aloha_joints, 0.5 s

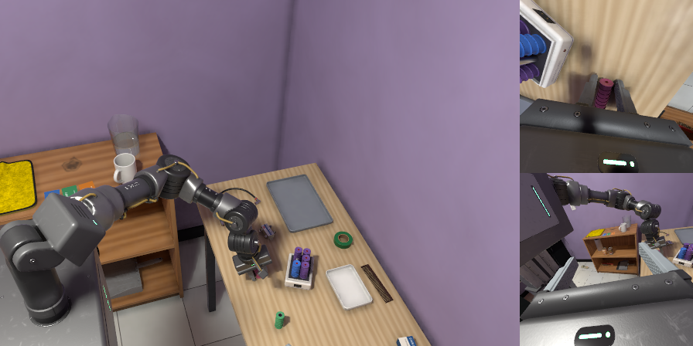R joints 51 46 -47 107 -53 47 -127, 428 -111 1139, -34 94 -8, 94 34 -2, 110. L joints 65 42 -89 87 -59 -29 -147, 574 323 821, 29 2 -96, -96 6 -29, 32. Torso joints 809. Camera 202 -546 2156, 27 68 -68, 94 -33 5
[1.132, 0.732, -1.550, 1.514, -1.034, -0.508, -2.564, 0.29, 0.884, 0.795, -0.822, 1.870, -0.916, 0.814, -2.213, 1.00, 0.809]

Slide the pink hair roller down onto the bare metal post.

[1.131, 0.732, -1.551, 1.513, -1.032, -0.508, -2.566, 0.00, 0.884, 0.795, -0.822, 1.869, -0.916, 0.814, -2.213, 1.00, 0.809]
